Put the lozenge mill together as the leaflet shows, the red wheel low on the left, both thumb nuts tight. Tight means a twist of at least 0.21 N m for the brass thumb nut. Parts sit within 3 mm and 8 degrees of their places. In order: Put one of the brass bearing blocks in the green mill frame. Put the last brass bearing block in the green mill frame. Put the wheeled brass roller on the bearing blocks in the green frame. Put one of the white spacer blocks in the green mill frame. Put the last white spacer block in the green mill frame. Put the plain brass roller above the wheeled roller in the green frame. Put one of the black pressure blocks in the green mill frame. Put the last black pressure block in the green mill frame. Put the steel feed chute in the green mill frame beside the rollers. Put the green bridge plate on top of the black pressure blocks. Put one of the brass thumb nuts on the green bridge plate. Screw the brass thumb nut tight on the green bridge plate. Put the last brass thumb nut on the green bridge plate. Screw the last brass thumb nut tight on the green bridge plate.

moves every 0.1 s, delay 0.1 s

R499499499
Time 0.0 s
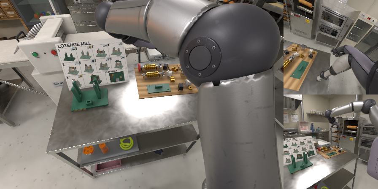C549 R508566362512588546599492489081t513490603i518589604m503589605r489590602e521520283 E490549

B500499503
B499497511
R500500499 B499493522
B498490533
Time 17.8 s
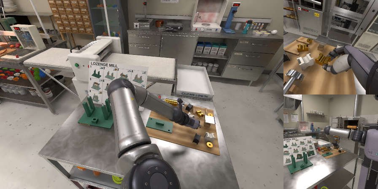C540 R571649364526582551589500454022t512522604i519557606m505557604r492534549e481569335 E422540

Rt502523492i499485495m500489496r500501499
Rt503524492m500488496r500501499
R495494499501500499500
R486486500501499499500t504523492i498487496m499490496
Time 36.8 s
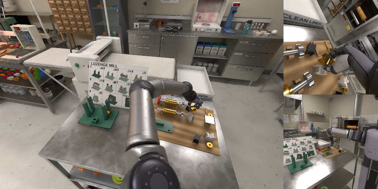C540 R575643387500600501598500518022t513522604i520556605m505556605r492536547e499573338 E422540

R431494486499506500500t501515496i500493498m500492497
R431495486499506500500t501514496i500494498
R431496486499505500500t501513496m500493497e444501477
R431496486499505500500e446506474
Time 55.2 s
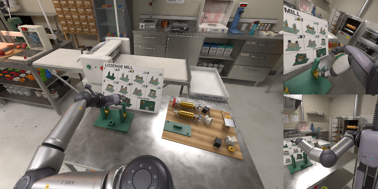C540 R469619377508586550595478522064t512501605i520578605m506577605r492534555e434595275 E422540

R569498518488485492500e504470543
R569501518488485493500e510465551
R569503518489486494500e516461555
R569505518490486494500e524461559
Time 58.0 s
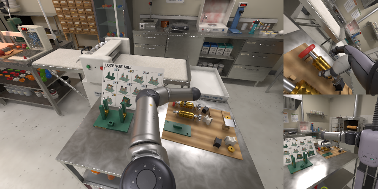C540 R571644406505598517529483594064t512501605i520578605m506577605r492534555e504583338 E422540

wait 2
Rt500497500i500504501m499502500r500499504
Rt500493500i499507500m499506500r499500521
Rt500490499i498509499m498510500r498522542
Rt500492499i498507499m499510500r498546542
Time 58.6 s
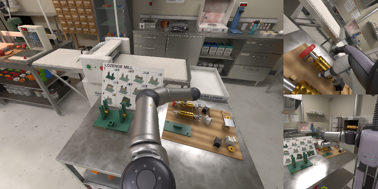C540 R571644406505598517529483594074t512496605i519583606m505581605r491532569e504583338 E422540

Rr499554523
Rr500531505
Rr500516498
Rr500507499
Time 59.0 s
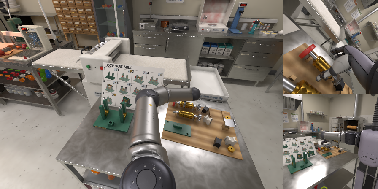C540 R571644406505598517529483594081t512490603i517587605m504589605r490584603e504583338 E422540

R500504501t500512501i500492500m500492499r500494499
R502513504t500515501i500488500m500488499r500489500
R504521506t500507501i500489500m500488500r500489499
R504524506t500505500i500496500m499494501r500496500
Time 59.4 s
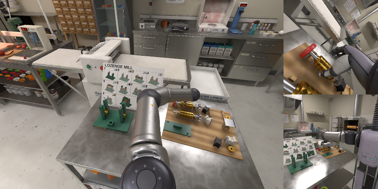C540 R571647407505599516529483594064t512502605i517577605m504580605r490579602e505583338 E422540

R503523504t500504500i500498500m499499500r500497500
R501521502t501516499i500493500m500498500
R500518501t500503500i500498500
R499517500t500497500i500501500
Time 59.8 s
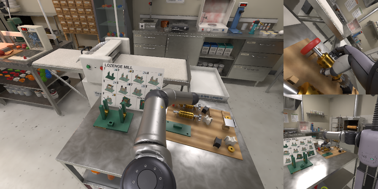C540 R572655408505599516529483594050t513511604i517571605m503576605r490575602e512583338 E422540

R499513500m500499500
R499507499500501500500
hold
hold
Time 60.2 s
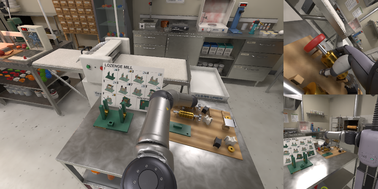C540 R572660409505599517530483594056t513505605i517574605m504575605r490575602e517583337 E422540

Rt500508500i500492500m500492500r500492500
Rt500511500i500488500m500488500r500488500
R499499499t500511500i500488500m500488500r500488500
Rt500510500i500488500m500488500r500488500
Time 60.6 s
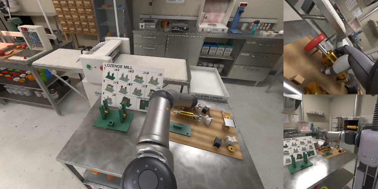C540 R572660409505599516530483594040t513513605i517565605m504566605r490566602e517583337 E422540

Rt500510500i500488500m500488500r500488500
Rt500511500i500494500m500492500r500495500
Rt500499500i500500499m500494500r500501499
Rt501509498i500493498m500498499r500497499
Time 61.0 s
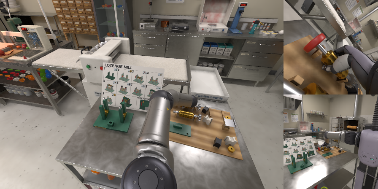C540 R572660409505599516530483594024t512519605i517557606m503555606r490557603e517583337 E422540

Rt502525491i500484495m500494497r500495498
Rt504537482i499476491m500490494r500494498
R499492498t505538480i499476490m500489494r500493498
R499482498t505535482
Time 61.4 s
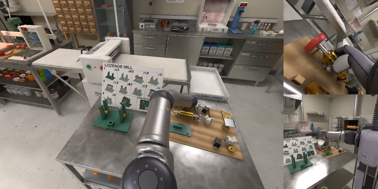C540 R572660408505599516530483594017t512524603i516555604m503553605r489557602e517583336 E422540

R500470498t505534483
R499461497r501493498
R498465497
R498471497500500499500
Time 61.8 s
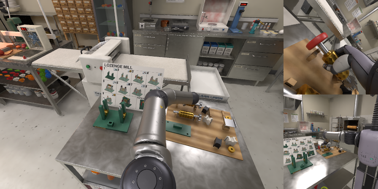C540 R572653408505599516530483594016t514524603i514554604m502552604r489555602e512583337 E422540

hold
R499489498
hold
Rt501534483i502476491m501491496
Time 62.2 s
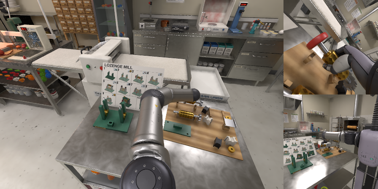C540 R572648408505599516530483594016t514524603i514554604m502552604r489554602e508583337 E422540

R498492497
R496484494
R491473489i498478492
R482461481500499499500
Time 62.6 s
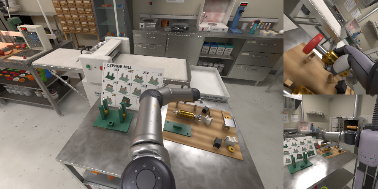C540 R572647407505599516530483594016t511524603i520553604m503552604r490556602e507583337 E422540

R472453473500498499500
R462452467500497499500
R454454464
R448460463500498500500t506535483i496479491
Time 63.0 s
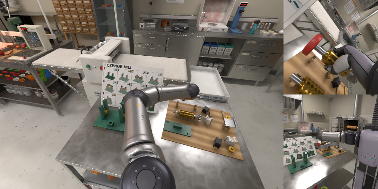C540 R563634399505599516528483595016t510524603i521553605m503552604r490556602e493583337 E422540

R445465463500498500500
R442471464500497500500e442501476
R440474465e443501471
R437478467499498500500t507535483r500492497e443501465
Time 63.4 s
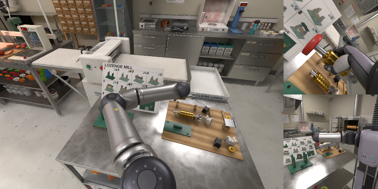C540 R545624388505598517525482595016t510524603i521553604m503552604r490556602e473583331 E422540

R436481469499498500500e445498460
R434483472499497500500e446496454
R433485474e450495449
R432487478500498500500e455496445
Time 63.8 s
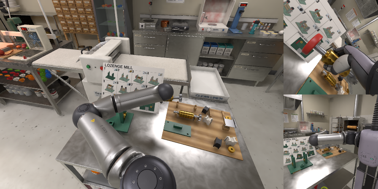C540 R524619379505598517523482596016t512524603i521553604m503551604r489555602e454583319 E422540

R432489481500498499500e459495441
R431490485500498499500t507535483i496478491m501492496r501494498e467496441
R430491489499497500500
R430493494499497500500
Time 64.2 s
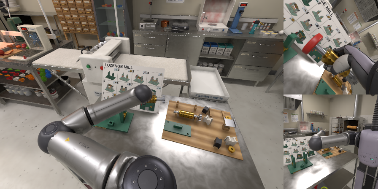C540 R501617374505598517521482596016t513524603i519553604m503551604r489555602e440582300 E422540

R430496498500497500500
R430498504500497499500e490500461
R431500509500497499500
R433502515500497499500
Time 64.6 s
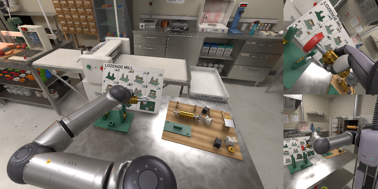C540 R477617375505598517517483597016t514524603i519554604m503551604r490554602e434581283 E422540

R436505520500497500500
R445511525500496500500e502509508
R456516526e503512514
R474520520
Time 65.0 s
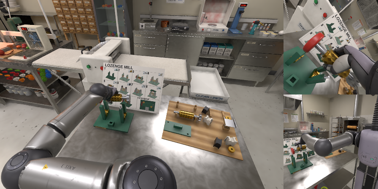C540 R457621382505599516513483598016t514524603i519554604m503551604r490554602e433582280 E422540

R488519510501499501500
R498512502
hold
Rt503535483
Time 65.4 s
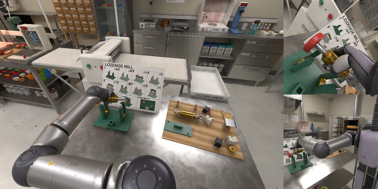C540 R452628386505598517512483598016t514524603i519554604m503551604r490554602e434586282 E422540

hold
hold
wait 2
R503493497
R503493497
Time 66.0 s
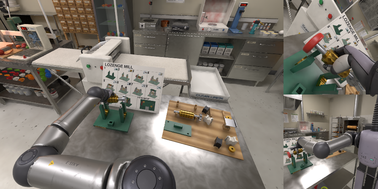C540 R452628387504598517512483598016t513524603i519554604m503551604r490554602e434586283 E422540

R503493497
hold
hold
hold
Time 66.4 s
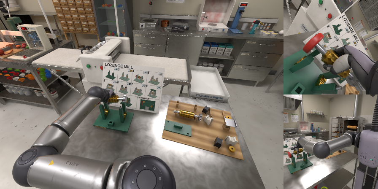C540 R452628386504598517512483598016t513524603i519554604m503551604r490554602e434586283 E422540

hold
hold
R501494497500500499500
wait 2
R502495498500501502500
R502495498501503503500
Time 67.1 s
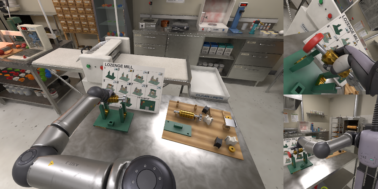C540 R452628386505598517512483598016t513524603i519554604m503551604r490554602e434586283 E422540

R503496498501504505500
R502496497501505505500
R502497497501505505500
R502497497502505505500
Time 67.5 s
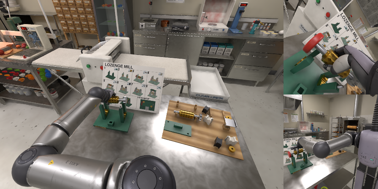C540 R453628386501598517518483597016t513524603i519554604m503551604r490554602e434585283 E422540

R503499498502504505500
R503504498501504504500
R503517497e502513500
R502529497500502501500
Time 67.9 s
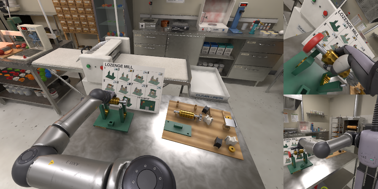C540 R453631387496598519523482596016t513524603i519554604m503551604r490554602e434585283 E422540

R501538497
R501540498
R502534498500500497500
R503525497499500495500
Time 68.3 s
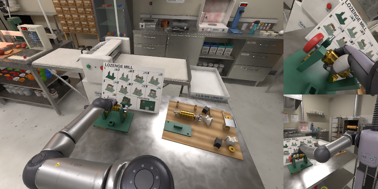C540 R453645386496598519524483595016t513524603i519554604m503551604r490554602e436593283 E422540

R504517497499500494500e504514501
R503512497499500495500e504512501
R501508498e503509502
R499503498t504534484i498477490r501493498e501502502
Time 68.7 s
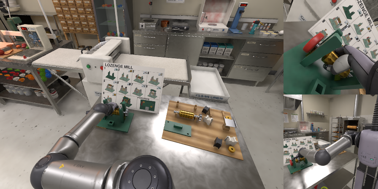C540 R454653386502598517523483596016t513524603i519554604m503551604r490554602e437598283 E422540

R499500498501500501500
R499497498501500503500
R500497498501500504500
R501497498501500504500
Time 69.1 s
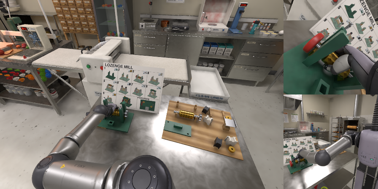C540 R453655386501598518523482596015t513524603i518553604m503551604r490554602e438599283 E422540

R502497498501500504500
R502500498501500504500t503527489i498483494m501494497r500495498
Rt501510498i499494499m500498499r500498499
Rt500499500i501500500m500501500r500501500
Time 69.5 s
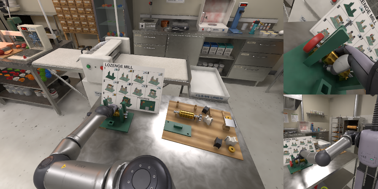C540 R453656387496598519524482595016t513524603i517554604m504551604r490554602e438600283 E422540

Rt500498500i501501500m500502500r500502500
Rt500498500i500502500m500503500r500503500
Rt500497500i500503500m500504500r500504500
Rt500488500i500512500m500516500r501511500
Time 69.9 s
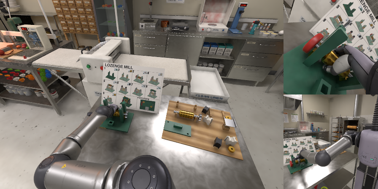C540 R453656387496598519524482595023t513520604i518558605m504554605r490557602e438601284 E422540

Rt500484501i499518500m500519500r500513500
Rt500490501i499512500r500511500
Ri499504500m500505500
hold
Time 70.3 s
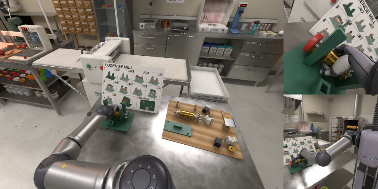C540 R453656387496598519524482595054t513507605i518573605m504573605r490571602e438600284 E422540

hold
Ri500499500
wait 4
R499500500
hold
hold
hold
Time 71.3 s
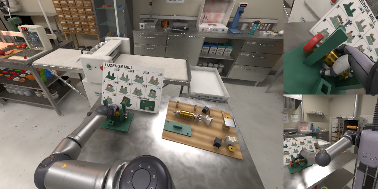C540 R453656387496598519524483595053t513507605i517572605m504572605r490572602e438600284 E422540

hold
R501490498
R501480496
R501467494
R502459493
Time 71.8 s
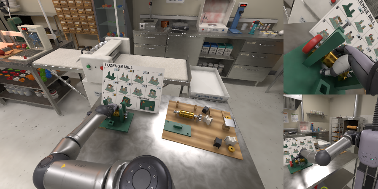C540 R453654387496598519524483595053t513507605i517572605m504572605r490572602e437599284 E422540

R502454492e493477493
R502452492e494478493
R502452492
R502454493
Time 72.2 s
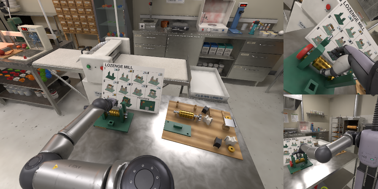C540 R453640385496598519524482595053t513507605i517572605m504572605r490572602e435592282 E422540

R501460494
R501468496
R501480497
hold
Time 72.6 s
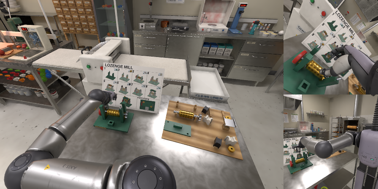C540 R453626383496598519524483595053t513507605i517572605m504572605r490572602e433584280 E422540

hold
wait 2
Ri500501500
Rt500496501i501505501m500502501r500495499
Rt500490500i501509501m501508501r500477491
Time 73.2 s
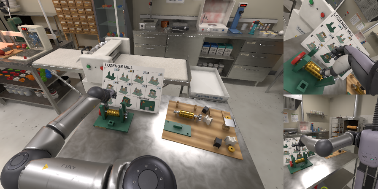C540 R454624383496598519524483595053t513507605i517572605m504572605r490572602e433582280 E422540

Rt500486499i502514499m501514500r501464471
Rt500487498i502512498m501514499r502470459
Rm501510499r502486465
Rr501498482
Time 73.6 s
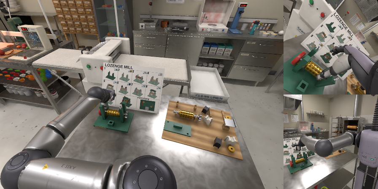C540 R454624383496598519524483595081t512491604i520588605m505587605r491534567e433582280 E422540

Rr500500494
Rr500500498
R505496499499501501500t500508501i500489501m500491500
R512492498496503503500t500512501i500486501m500488500e501493508
R526487497493506506500t500513501i500487500m500488500e502485515
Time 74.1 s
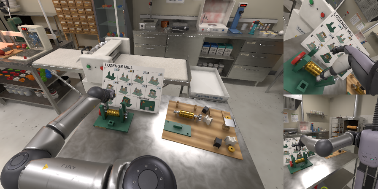C540 R454624383496598519525483595081t513491604i520586605m505588605r492534556e433582280 E422540

R543486496491509508500t500512500i500489500m500488500e505479524
R557486495490511509500t500512500i500489500m500488500e508475531
R565489494490511508500t500506500i500495500m500489500e511478536
R568492493491510507500t500505500i500496500m500495500e514479538
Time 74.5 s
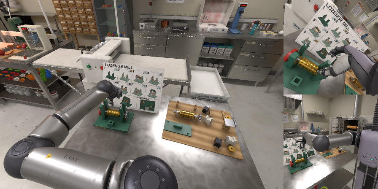C540 R465620382489599511534494594050t513508605i520569605m505571605r492533556e435576286 E422540

R569494492493509506500t500504500m500497500e519482542
R570496492494508506500i500497500m500498500e521484542
R570496492495508505500t501515497i499492498m500492498r500500498e525488544
R570497493496508504500t500504500i500498500m500498500r500501500
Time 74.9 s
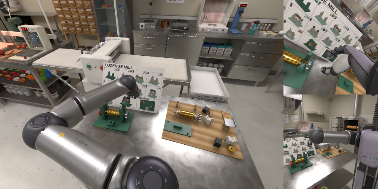C540 R488618379482598503544505590039t513513605i520565605m505565605r492533556e440570299 E422540

R570498493497508503500t500498500i500502500m500502500
R569499492497507503500m500504501r500500501e537491543
R569499492498507503500e540496542
R569500492499507503500
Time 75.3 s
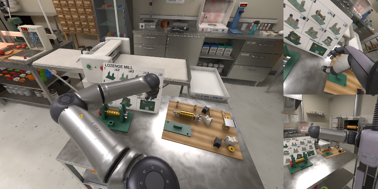C540 R511617377477597500551512585035t513516604i520564605m505564605r492534555e450566314 E422540

R569500492500507503500t500499500
R569501492501507502500
R569502492501507502500e554504532
R569502492502507502500
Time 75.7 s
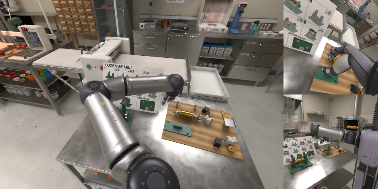C540 R534618375474596501558514581037t513514604i520564605m505564605r492534556e465565327 E422540

R569502492503508502500
R569503492504508502500
R569504491505508501500
R568505491506508501500
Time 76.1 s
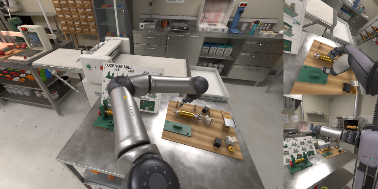C540 R557618372472596506564514576038t513514604i520564605m505564605r492534556e484567335 E422540

R568506491506508501500
R568506491507509501500
R568507491509509502500
R566509491511510502500
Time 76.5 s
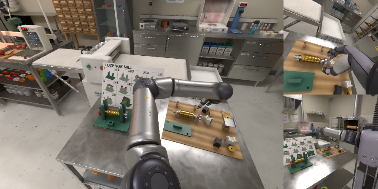C540 R580620370471594515570511570038t513514604i520564605m505564605r492534556e505571338 E422540

R563511491513511502500
R553514492513511502500
R539517494512509501500
R523515496509505500500
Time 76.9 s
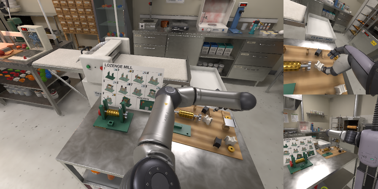C540 R601624368470591530578505563038t513514604i520564605m505564605r492534556e524579335 E422540

R510509498
R503503499502501499500
hold
Rt500503500i500499500m500499500
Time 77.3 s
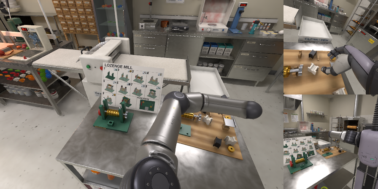C540 R608628367472588538580500559038t513514604i520564605m505564605r492534556e529581333 E422540

Rt501509499i500496500m500496499r500500499
Rt500503500i500499500m500498500r500500499
Rt500498500m500500501r499500500
Rm500501501r500500501
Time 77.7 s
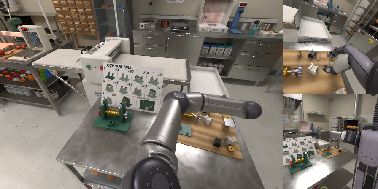C540 R608628367472588538581500559030t513520604i520562605m505562605r492534555e529581333 E422540

hold
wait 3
R498499499
R497499499
hold
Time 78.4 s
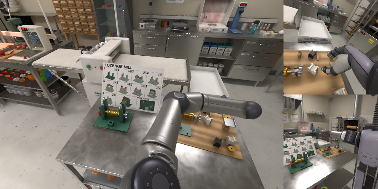C540 R608628367472588538581500559035t513515604i520563605m505563606r492534556e529581333 E422540

hold
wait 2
R499501500
R499508500e501509500
R499517499e501518500
